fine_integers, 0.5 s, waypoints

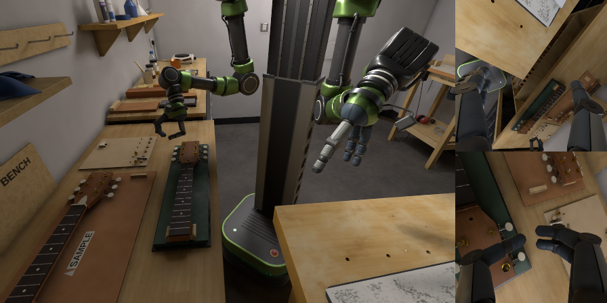R 403 -295 109, 58 -6 -81, 35 -88 31, 13, tips 0 -16 130, 12 15 131, -12 14 130. L 441 323 273, 27 -9 -96, 91 -31 29, 126, tips 0 75 145, 12 -74 147, -12 -74 147. Base. Camera 880 360 557, -67 -49 -56, -58 81 -2
40303,-29527,10911,27364,6501,8579,1341,0,-1608,12984,1152,1471,13053,-1151,1415,13041,44077,32345,27342,23487,16868,2463,12610,0,7518,14543,1151,-7409,14653,-1152,-7409,14653,0,0,0

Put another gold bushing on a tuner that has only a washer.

44242,-32825,11009,20103,15187,6235,1341,0,-1560,12985,1152,1483,13046,-1151,1424,13006,44070,32345,27340,23489,16869,2465,12610,0,7519,14542,1151,-7410,14652,-1152,-7410,14652,-2,-3,-3
